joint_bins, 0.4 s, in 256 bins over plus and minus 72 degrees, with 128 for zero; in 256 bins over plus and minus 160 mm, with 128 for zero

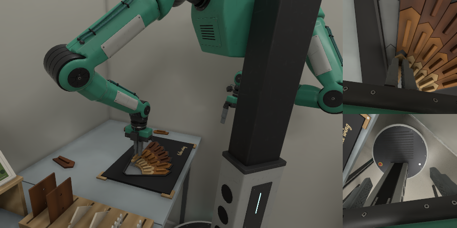R joints -40 3 -18 132 0 -92 9, 176 -131 179, -3 15 -99, 12 -98 -16, 110. L joints -15 53 -46 111 23 -61 7, 218 322 53, 0 0 -100, -70 -72 0, 7. Torso joints 945. Base. Camera -623 543 561, 86 -38 -34, -38 -92 7

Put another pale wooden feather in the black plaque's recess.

128 128 128 128 128 128 128 255 129 127 127 125 128 130 126 11 128 128 128 128
